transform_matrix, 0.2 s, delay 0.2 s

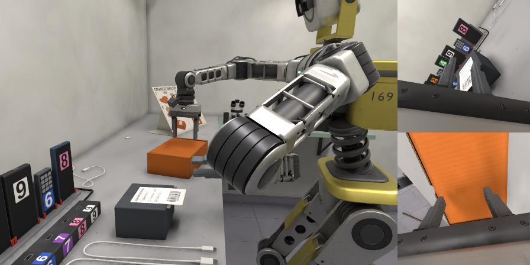R 488 -113 118, 0 0 -100, 100 -2 0, 72. L 340 220 129, 98 16 -7, -1 -35 -94, 29. Base. Camera 179 787 354, 27 -94 -23, -96 -28 2
right matrix: 0.018 1.000 0.002 0.488 1.000 -0.018 -0.001 -0.113 -0.001 0.002 -1.000 0.118; gripper: 0.072
left matrix: 0.176 -0.008 0.984 0.340 -0.923 -0.349 0.162 0.220 0.342 -0.937 -0.069 0.129; gripper: 0.029
base: 0.000 0.000 0.000

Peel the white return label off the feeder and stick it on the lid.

left matrix: 0.211 -0.003 0.977 0.309 -0.977 -0.009 0.211 0.268 0.008 -1.000 -0.005 0.135
